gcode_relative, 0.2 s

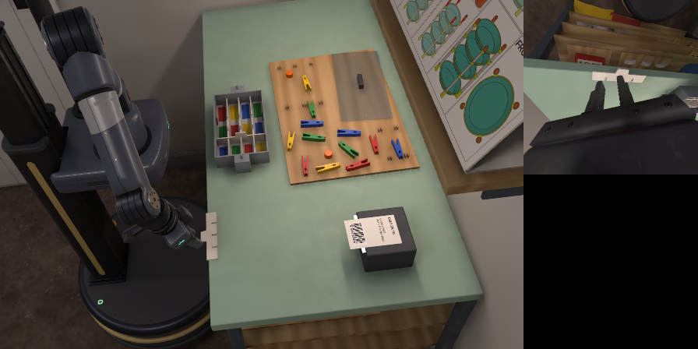R 266 -360 900, 32 20 -93, -48 88 2, 25. Base. Camera 458 -1029 1922, -1 63 -77, 99 -8 -8

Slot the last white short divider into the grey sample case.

G91 G1 X-9.9 Y5.2 Z3.1 A-0.8 B0.2 C-13.0 S23.4
